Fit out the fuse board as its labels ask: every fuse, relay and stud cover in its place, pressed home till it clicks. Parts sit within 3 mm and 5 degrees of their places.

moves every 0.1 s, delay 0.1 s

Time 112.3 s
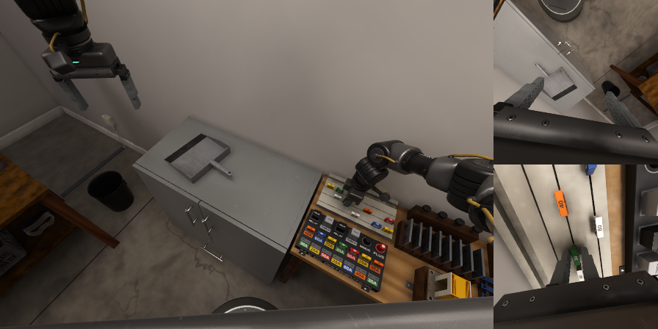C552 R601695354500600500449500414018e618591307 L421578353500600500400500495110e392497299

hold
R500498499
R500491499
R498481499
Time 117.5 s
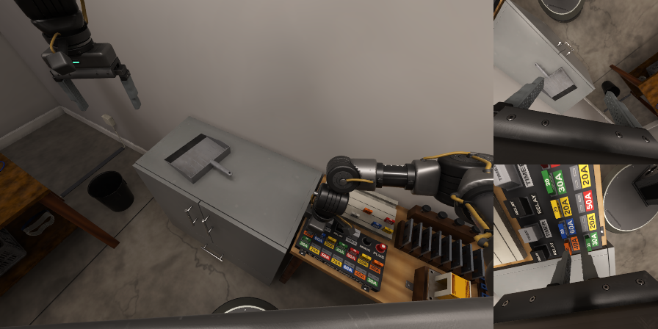C552 R558683324500600500449500414021e612590312 L421578353500600500400500495110e392497299

R530500547
R530500547
R529499546
R529499547
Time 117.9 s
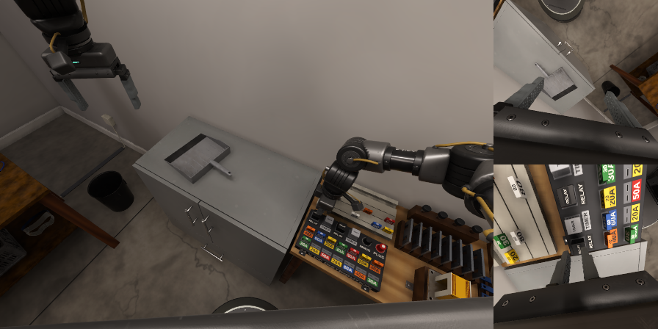C552 R569683342500600500449499414021e614586313 L421578353500600500400500495110e392497299

R529500547
R530501547
R527504543
R523508537
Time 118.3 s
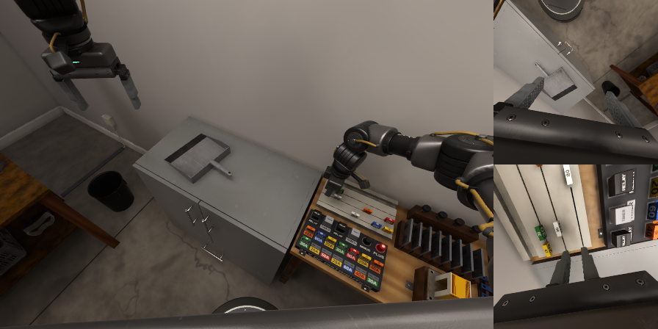C552 R581683361500600500449499414021e609583317 L421578353500600500400500495110e392497299

R517511527
R509514514
R503512505
R501507501
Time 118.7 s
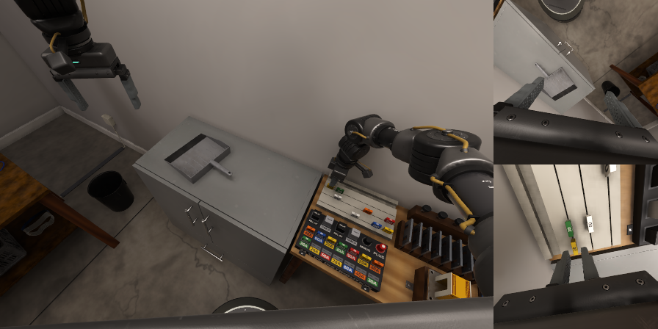C552 R588687372499600500449499414021e598586321 L421578353500600500400500495110e392497299

hold
hold
hold
R499507499
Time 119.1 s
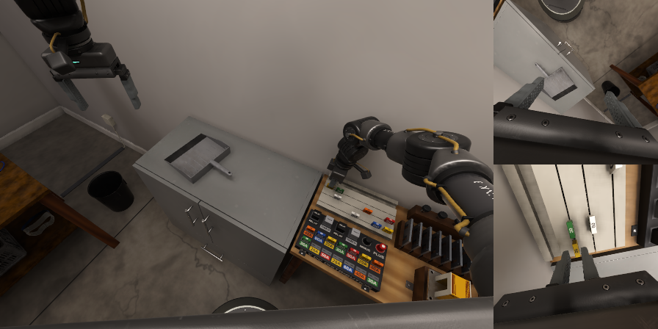C552 R588689373500600500449500414021e596587322 L421578353500600500400500495110e392497299

R499514499
R500517499
R500513500
R500508500
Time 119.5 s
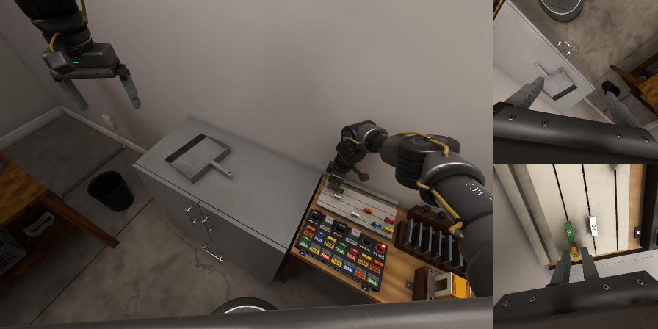C552 R588693373500600500449500414021e593590322 L421578353500600500400500495110e392497299

hold
hold
R500500500500500500479
hold
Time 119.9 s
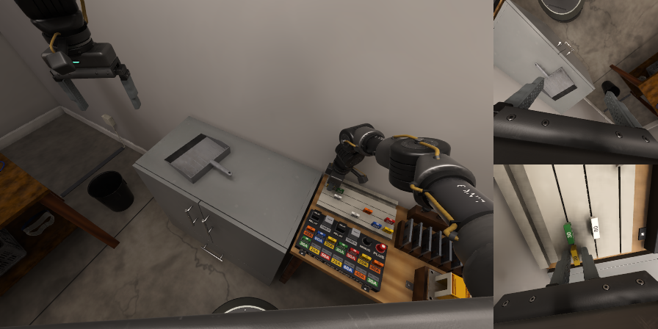C552 R588695373500600500449500414021e591592322 L421578353500600500400500495110e392497299

R500500500
hold
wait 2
R500498500
R500491500
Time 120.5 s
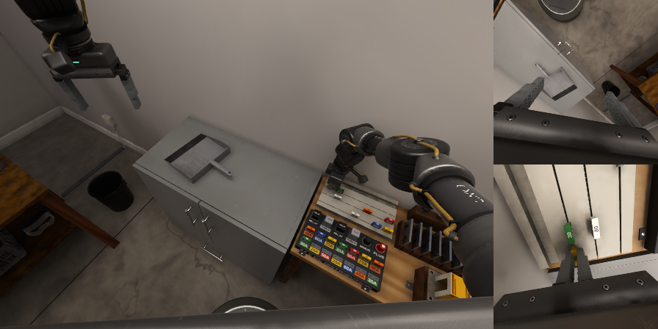C552 R588696373500600500449500414008e591592322 L421578353500600500400500495110e392497299

R499482498
R497474491e533478497
R492470481
R487475467
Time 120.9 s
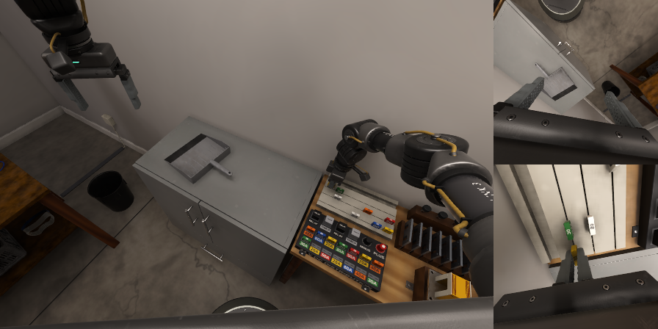C552 R588690371500600500449500414008e598587321 L421578353500600500400500495110e392497299

R481484457
R478493450
R477498448
R476500448
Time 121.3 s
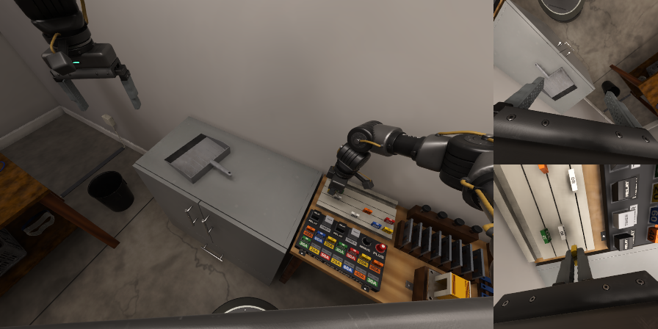C552 R581682356500600501449501414008e613583315 L421578353500600500400500495110e392497299

R477500448
R477500448e508506491
R477500449
R477501449
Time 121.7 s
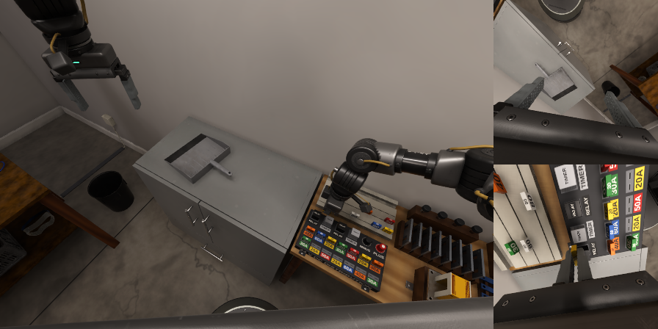C552 R572682336500600501449501414008e619585309 L421578353500600500400500495110e392497299

R478503450
R481509457
R484515465
R491517479
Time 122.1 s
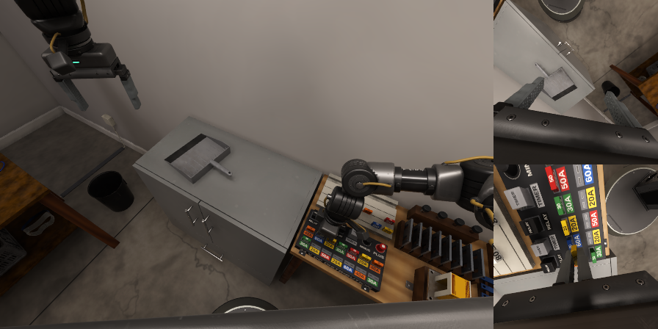C552 R564684317500600500449500414008e619591307 L421578353500600500400500495110e392497299

R496516491
R499510498
hold
hold
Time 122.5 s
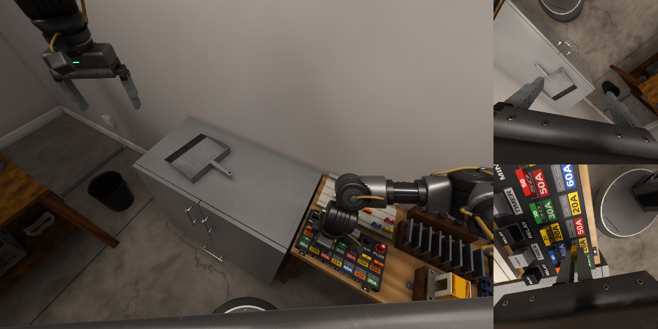C552 R561690311500600500449500414008e617596305 L421578353500600500400500495110e392497299

R500500500
hold
R500501500
R499503500
R499506500
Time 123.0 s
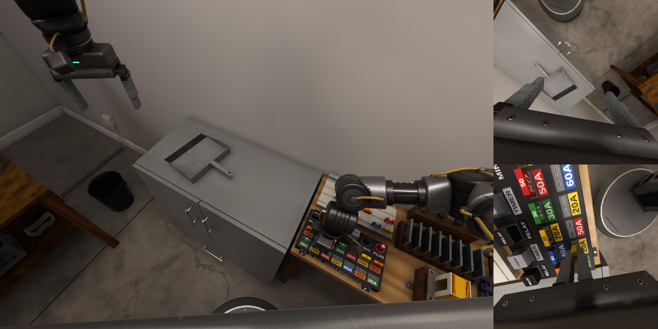C552 R561690311500600500449500414008e617596305 L421578353500600500400500495110e392497299

R500506500
R500508500
R500511500
R500514500
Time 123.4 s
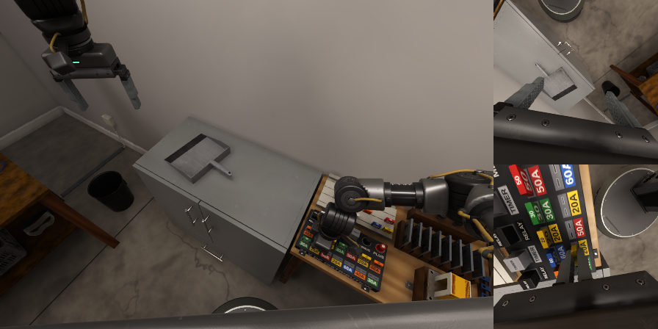C552 R561692311500600500449500414008e617597305 L421578353500600500400500495110e392497299

R500515500e497506499
R500516500
R500512500
R500508500
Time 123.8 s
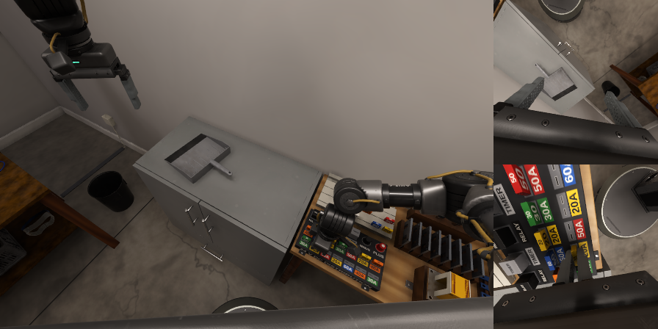C552 R561694312500600500449500414008e616598305 L421578354500600500400500495110e392497300

R500502500
R500499500
R500498500
hold
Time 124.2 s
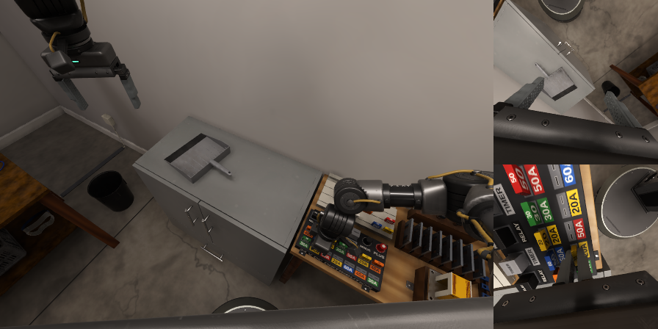C552 R561694311500600500449500414008e616597304 L421578353500600500400500495110e392497298

hold
hold
R500498500500500500510
hold
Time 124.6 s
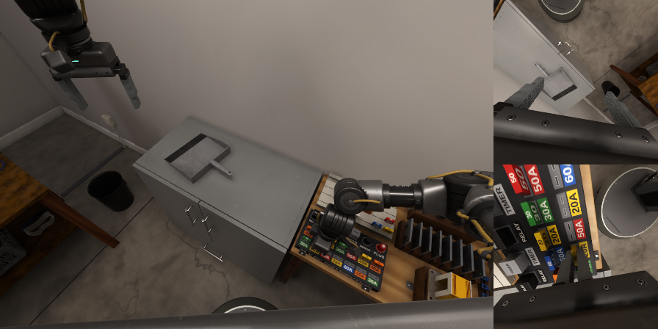C552 R561694311500600500449500414008e616598304 L421578353500600500400500495110e392497299

hold
hold
R500499499
R500492499
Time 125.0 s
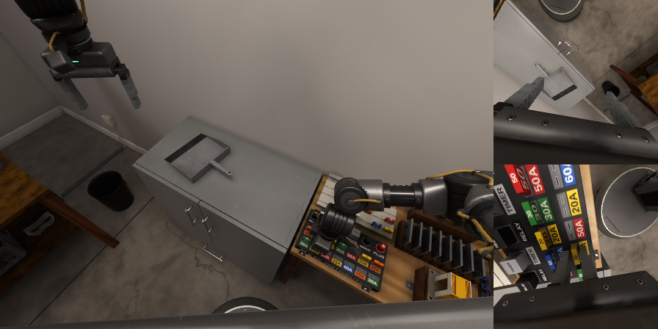C552 R561693311500600500449500414018e616597305 L421578353500600500400500495110e392497299

R501483500
R508476503
R517474505500500500503
R531482510
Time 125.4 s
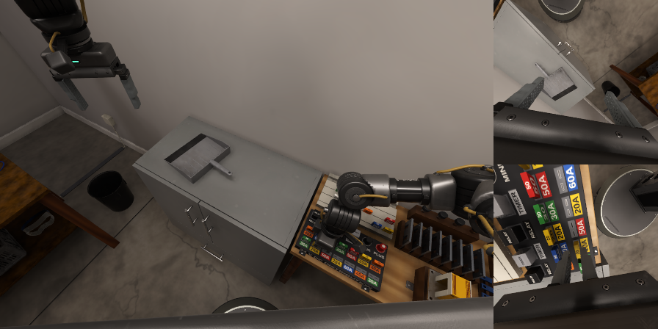C552 R563686311500600500449500414018e618594305 L421578353500600500400500495110e392497299

R543492514
R551499516
R553500516e529480478
R553500516
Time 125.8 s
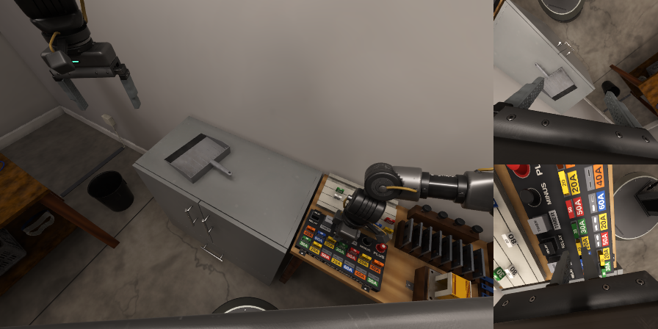C552 R580683317500600500449500414021e629587299 L421578353500600500400500495110e392497299

R552499516
R551500516
R551500516
R552500516
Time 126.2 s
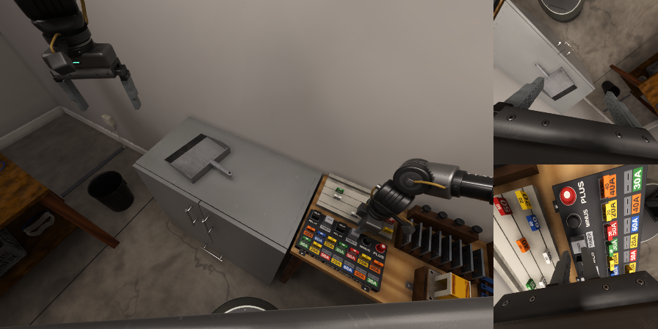C552 R601683323500600500449500414021e639580291 L421579353500600500400500495110e392497299

R552500516
R552500516
R550501516
R545506515e500497502
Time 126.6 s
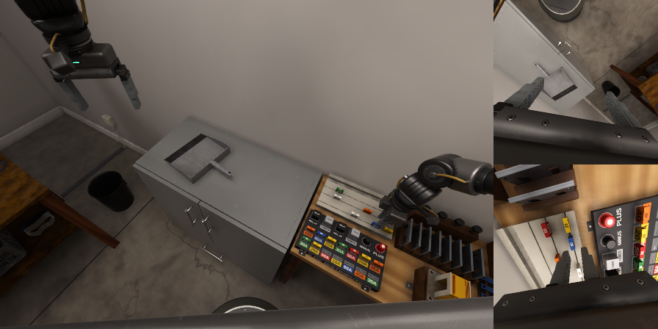C552 R621683330499600500449500414021e643577286 L421578353500600500400500495110e392497299

R537511512
R524513508
R512513503
R504509501
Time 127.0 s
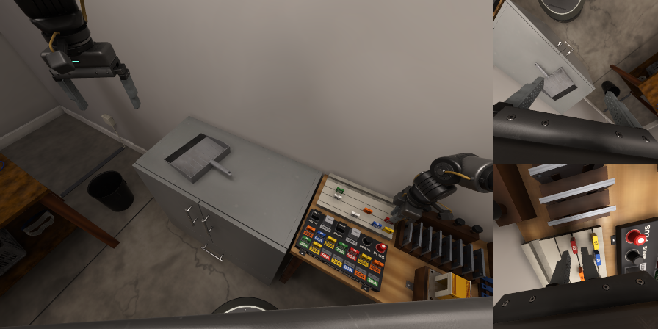C552 R635687334499600500449499414021e642577288 L421578353500600500400500495110e392497299

hold
hold
hold
hold
R500507499
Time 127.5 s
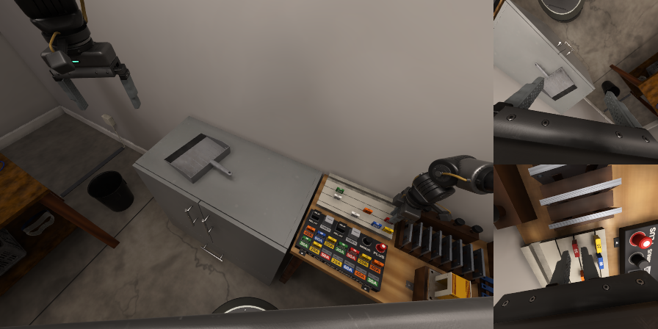C552 R635689334500600500449500414021e641579288 L421578353500600500400500495110e392497299

R500514499
R499516499
R499514500
R500509500
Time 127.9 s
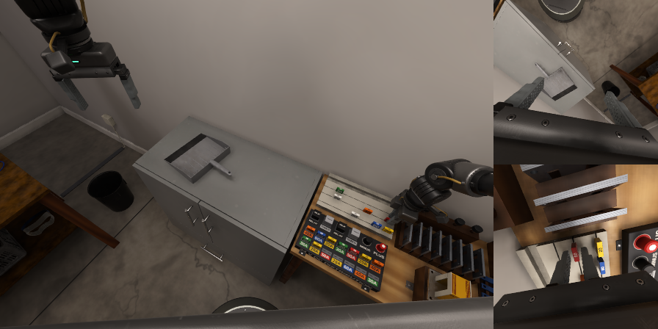C552 R635693334500600500449500414021e639581289 L421578353500600500400500495110e392497299

hold
hold
R500499500500500500479
hold
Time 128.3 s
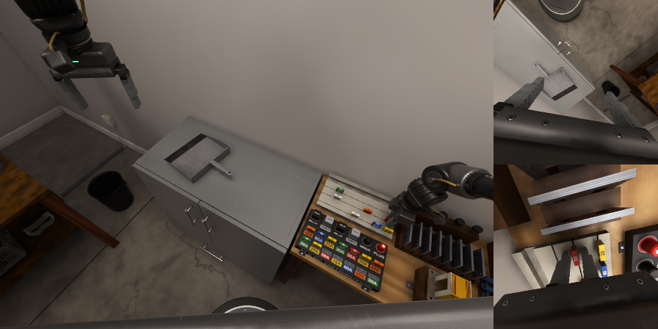C552 R635695334500600500449500414021e638583290 L421578353500600500400500495110e392497299

hold
hold
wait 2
R500498499
R500491499
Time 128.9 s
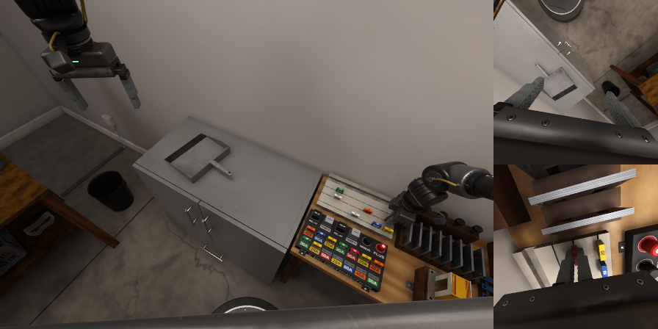C552 R635695334500600500449500414008e638583290 L421578353500600500400500495110e392497299

R498482499
R490472496
R480469491
R465475485
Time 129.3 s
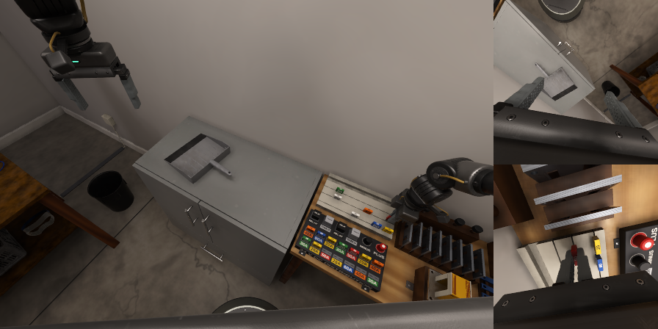C552 R634689333500600500449500414008e641579287 L421578353500600500400500495110e392497299

R454486480
R448494478
R446498477e495504506
R446500477e491507511
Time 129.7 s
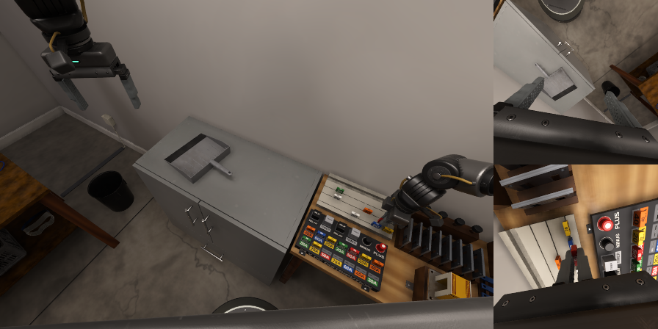C552 R617682326500600500449500414008e644576285 L421578353500600500400500495110e392497299

R446500477e488509514
R446500477
R447500477
R446501477
